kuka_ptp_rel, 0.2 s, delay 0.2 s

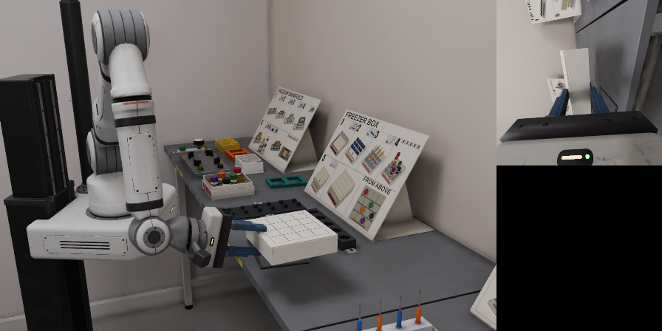R joints 60 40 128 89 76 -78, 451 -242 973, 86 46 -24, -22 -11 -97, 41. Torso joints 530. Base. Camera 554 -1178 1410, -12 95 -28, 99 12 -3

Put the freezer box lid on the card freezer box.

PTP_REL {A1 -5.87, A2 -1.15, A3 0.34, A4 -0.65, A5 -0.03, A6 0.85}
GRIP(34.0)
